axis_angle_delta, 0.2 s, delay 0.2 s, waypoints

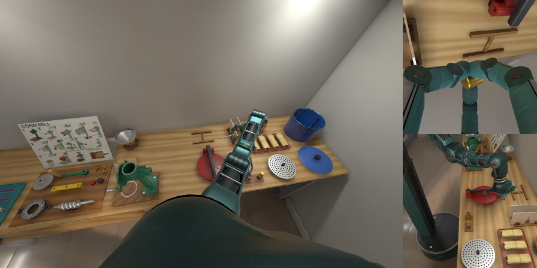R 547 -321 162, 39 42 -82, 29 79 54, 9, tips 0 -6 149, 5 3 150, -23 13 152. Base. Camera 104 -17 823, 60 -13 -79, -22 -98 0

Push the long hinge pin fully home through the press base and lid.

position: -0.1 0.0 -0.3; rotation: -1.00 0.00 -0.05 0.8; gripper: 1.1; thumb: 0.0 1.8 -1.2; index: -2.4 -1.4 -2.0; middle: 3.0 -1.7 -1.8
